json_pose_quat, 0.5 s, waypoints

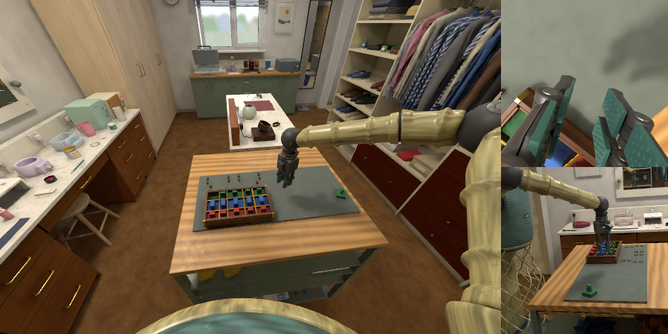R 755 -99 134, 0 1 -100, -77 -63 0, 30. Base. Camera 135 8 718, 77 7 -63, 9 -100 0
{"arm": {"position": [0.755, -0.099, 0.134], "rotation": [0.003, -0.904, 0.428, 0.001], "gripper": 0.030}, "base": [0.000, 0.000, 0.000]}

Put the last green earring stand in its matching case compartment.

{"arm": {"position": [0.782, -0.292, 0.125], "rotation": [-0.002, -0.979, 0.202, -0.002]}}
